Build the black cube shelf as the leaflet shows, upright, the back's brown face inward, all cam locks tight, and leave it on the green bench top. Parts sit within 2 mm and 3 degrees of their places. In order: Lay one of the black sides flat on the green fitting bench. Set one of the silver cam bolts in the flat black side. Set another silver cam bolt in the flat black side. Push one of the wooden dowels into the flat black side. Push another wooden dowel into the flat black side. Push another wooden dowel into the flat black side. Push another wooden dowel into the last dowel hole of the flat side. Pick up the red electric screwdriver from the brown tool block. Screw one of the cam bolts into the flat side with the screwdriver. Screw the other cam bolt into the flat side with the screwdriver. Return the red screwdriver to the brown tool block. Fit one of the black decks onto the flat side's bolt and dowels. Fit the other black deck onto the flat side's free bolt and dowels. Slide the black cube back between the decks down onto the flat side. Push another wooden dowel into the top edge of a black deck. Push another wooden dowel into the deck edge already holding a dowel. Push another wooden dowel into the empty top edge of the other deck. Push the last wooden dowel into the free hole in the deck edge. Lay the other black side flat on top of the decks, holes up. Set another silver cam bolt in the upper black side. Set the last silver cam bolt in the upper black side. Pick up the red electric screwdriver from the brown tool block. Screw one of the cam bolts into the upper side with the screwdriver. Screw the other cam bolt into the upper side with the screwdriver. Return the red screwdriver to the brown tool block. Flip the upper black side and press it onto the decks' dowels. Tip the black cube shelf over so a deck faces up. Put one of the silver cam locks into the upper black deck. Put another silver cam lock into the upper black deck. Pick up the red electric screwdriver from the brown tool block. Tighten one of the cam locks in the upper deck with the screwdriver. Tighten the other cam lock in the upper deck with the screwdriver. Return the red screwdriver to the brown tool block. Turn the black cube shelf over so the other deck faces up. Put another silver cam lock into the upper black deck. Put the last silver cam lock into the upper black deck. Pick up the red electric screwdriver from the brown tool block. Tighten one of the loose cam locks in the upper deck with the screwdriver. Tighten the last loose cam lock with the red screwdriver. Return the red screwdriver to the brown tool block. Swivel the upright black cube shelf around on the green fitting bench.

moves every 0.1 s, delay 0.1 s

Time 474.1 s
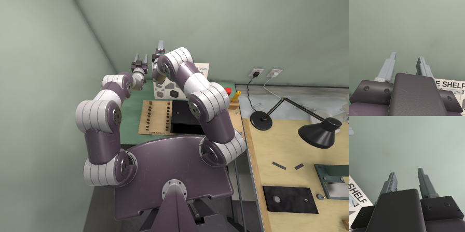C566 R479633421501499600505400499046e503579326 L446651422503499600600504497049e446600319

R530500480495496497500
R542501472492495496500
R550502466490495495500
R555502463488496495500
R556503462487498495500
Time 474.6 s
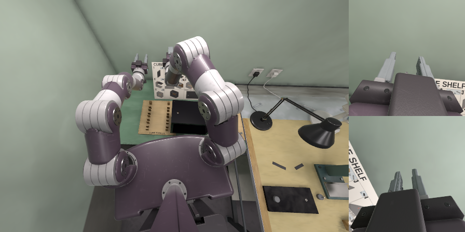C566 R498634408493513599497401513024e517563321 L446651422503499600600504497049e446600319

R556503463487500495500
R556504463486502495500
R557504462485503496500
R558507461485505497500
R558510461484508497500
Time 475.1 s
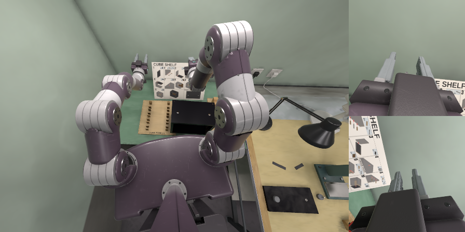C566 R528636389496537593490407537024e535548310 L446651423503499600600504497049e446600319

R557517462484510498500
R555523463484511499500
R553530464483512501500
R550536465483514502500
R547542466484515504500
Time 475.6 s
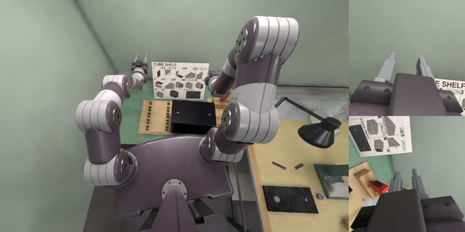C566 R556648370512562578498422563024e548546307 L446651423503499600600504497049e445600319

R544546468484516505500
R543548468484517506500
R541549468485518507500
R540549468486519508500
R540548468486519508500
